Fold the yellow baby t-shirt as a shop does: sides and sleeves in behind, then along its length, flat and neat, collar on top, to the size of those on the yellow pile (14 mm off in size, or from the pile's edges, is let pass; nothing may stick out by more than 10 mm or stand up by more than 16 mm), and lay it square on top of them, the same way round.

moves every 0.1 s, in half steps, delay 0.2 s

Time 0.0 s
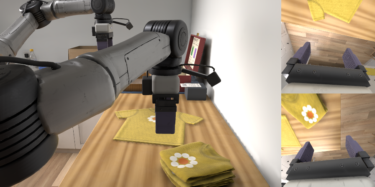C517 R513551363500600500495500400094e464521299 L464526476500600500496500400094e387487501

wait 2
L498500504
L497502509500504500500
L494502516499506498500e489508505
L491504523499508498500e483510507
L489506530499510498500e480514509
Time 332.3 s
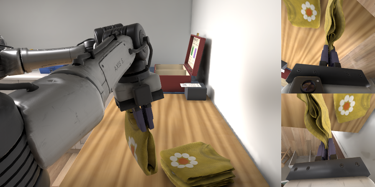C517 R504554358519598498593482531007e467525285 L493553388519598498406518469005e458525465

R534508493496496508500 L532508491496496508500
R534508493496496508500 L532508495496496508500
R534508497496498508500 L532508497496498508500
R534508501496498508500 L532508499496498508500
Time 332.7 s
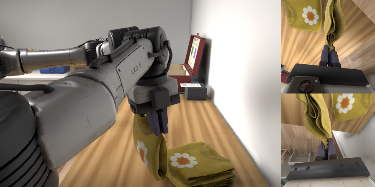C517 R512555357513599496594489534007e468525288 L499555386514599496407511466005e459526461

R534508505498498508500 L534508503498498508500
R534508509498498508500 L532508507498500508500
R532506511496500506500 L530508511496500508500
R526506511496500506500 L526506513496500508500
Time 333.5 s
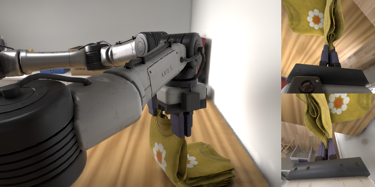C517 R523558360503600492594500535007e472525300 L510558389504600492406501465005e460528457

R500500502
hold
hold
hold
hold
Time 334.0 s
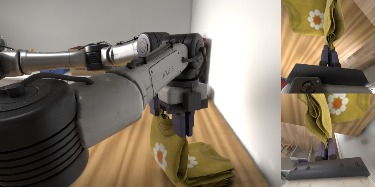C517 R523558360504600492594499535007e472525300 L511558389503600491406500465005e460529457

hold
L500498500
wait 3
R502500500 L502502500
R506502502 L506502502
R510504504 L510504504
R514506504 L514506506
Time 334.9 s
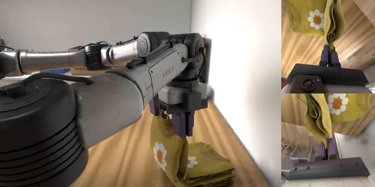C517 R524558360504600492594499535007e472525301 L511558389503600491406500465005e460529457

R520508507 L520510507
R524510509 L524510509
R526510511 L526510509
R526510513 L526510511
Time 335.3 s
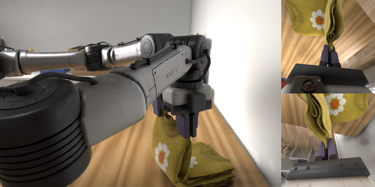C517 R527560361504600492594499535007e473526304 L515559391503600491406500465005e461529455

R526510513 L526512511e502496492
R526512511 L526512513
R526512511 L526512511
R526514511500500498500 L526514511502500498500
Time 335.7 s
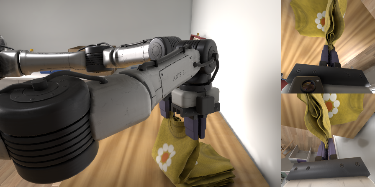C517 R532562364503600492594500535007e474526311 L520562393503600491406500465005e461529453

R524514511500500496500 L524514511502500496500
R524516511500500496500 L524516511502500496500
R522518511502500496500 L522518511502498496500
R522518511502500496500 L522518511502498496500
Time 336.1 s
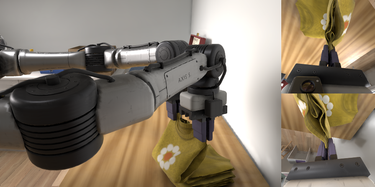C517 R538565366505600492594498535007e475527316 L525565395505600492406502466005e461530451

R522520509502500496500 L522520509502500496500
R522520509502500494500 L520522509502500494500
R520522509502500494500 L520522509502500494500
R518522509502500494500 L518522509502500494500
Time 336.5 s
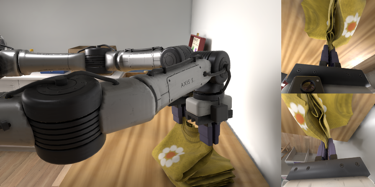C517 R542569368508600494594495535007e475529321 L530569397508600494406505465005e462531449

R516524508502500494500 L518524507502500494500
R516526506502500494500 L516524508502500494500
R516526506502500494500 L516526506502500494500
R516526506502500494500 L514526506
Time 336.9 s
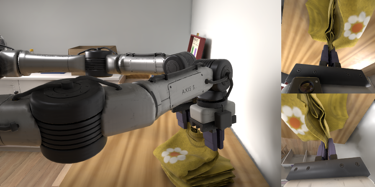C517 R546574370512599495593490534007e475532324 L534574399512599496407510466005e462534448

R514526506502500494500 L514526506502500496500
R512526506502498496500 L512524504502500496500
R510522504502498496500 L510522504502498496500
R508516502 L508518502
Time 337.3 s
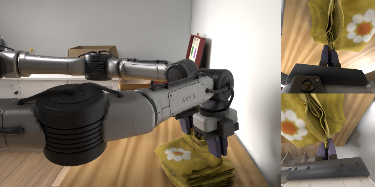C517 R549579371516599497593486534007e474535327 L537579400515599497407513466005e462536447

R504512500 L504512502500500498500
R502508502500500498500 L502506500
L502502502
hold
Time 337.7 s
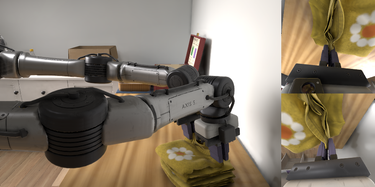C517 R550582371517599498593485535007e474536328 L538582401517598498407515466005e461538446

hold
hold
R502502500 L500500500500500498500
R504502500500500498500 L502502502
R504502502 L504502502502500498500
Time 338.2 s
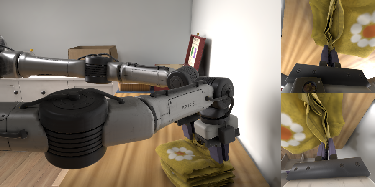C517 R551583372518598498592484535007e474536328 L538583401517598498407515466005e461538446

R504502502502500498507 L504502502502500498510
L504500500500500498509
L502500502
hold
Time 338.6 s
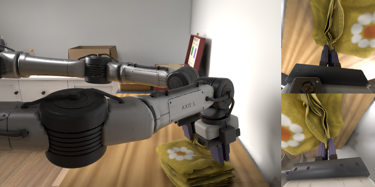C517 R551583372519598499592483534007e474536328 L539583401519598498407517466005e461538446

hold
hold
hold
hold
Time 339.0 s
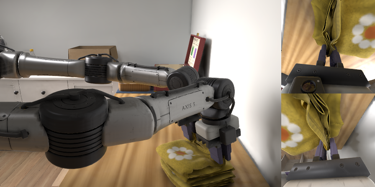C517 R551583372519598499592483535014e474536328 L539583401519598498408517466014e461538446

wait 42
R500500500500500500508 L500500500502500500508
R502500500502500498500 L504500500504498498500
R502500500504498496516 L506498502504496498516
R504500500506496496500 L508498502506496496500
R508498502506496496513 L510498504506496496509
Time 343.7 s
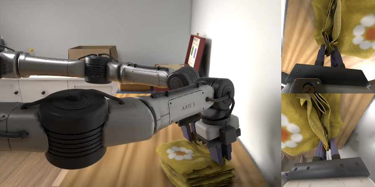C517 R552583372520598500592481535025e474537327 L540583401520598500408519465029e462537445

R510496504506496496500 L510498504506496494500
R510496504506496494508 L510496504506496494508
R508496504508496494500 L508496502506498494500
R508496502508496494500 L508498502506498496500
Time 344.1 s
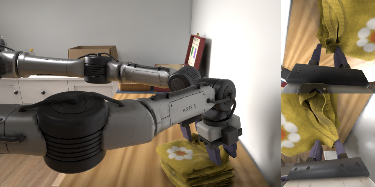C517 R554582373523597505590476537045e474537326 L542582402523597505410524463046e462537443

R508496504506496494500 L508498504508496496500
R508496504506498496500 L508496504508496496500
R506498502504498498500 L506496504504498496500
hold
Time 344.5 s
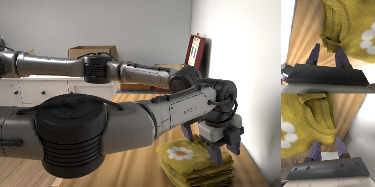C517 R555581373527596511588471537045e474538324 L543581403526596511412528463046e462536441

L500500500
hold
hold
R498498506500500502492 L500502498500500502492
R496500510498500504484 L500502496498500504484
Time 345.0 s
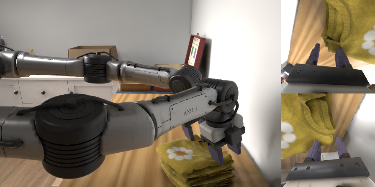C517 R555581373527596511588471538045e474538324 L544581403527596511412529463046e462536441

R494504510498500504500 L498506494498500504500
R492510504498500504483 L496512496498498504480
R492514498498500504500 L492516496498500504500
R492516496498500504500e500500496 L492516496498500504500
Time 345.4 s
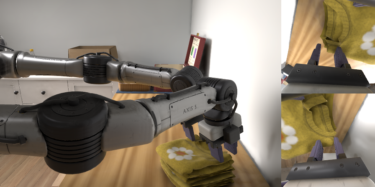C517 R554582375524597510589474538026e474538326 L543582402524596510411526462031e462536439

R492514496 L494514498e502504500
R494510496 L494512498500500502500
R496508498 L496506498
L498508500
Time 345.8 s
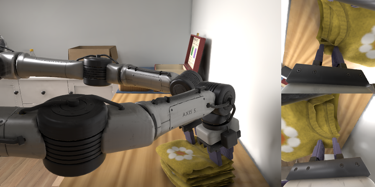C517 R553585374523597509589476538026e474538325 L542585402522597509411524462026e462537440

R500504500
hold
hold
hold
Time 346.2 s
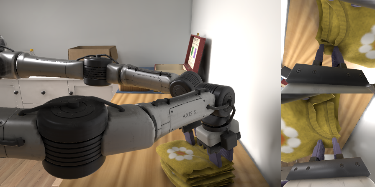C517 R553586374522597509589476538026e474538325 L542586402522597509411524462026e462538440

R498502500
hold
R500502500 L500502500
R502502502 L502502502
R504502502 L504502504500500498500
R506502502500500498500 L506502506
R506502502 L508502508502500498500
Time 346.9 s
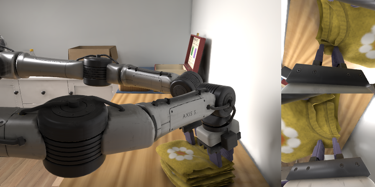C517 R553586374522597509589476538026e474538326 L542586402523597509411524462026e462538439

R506500502 L508502508
R506500500502500498500 L508502506
R506502502 L506502506
R504502500
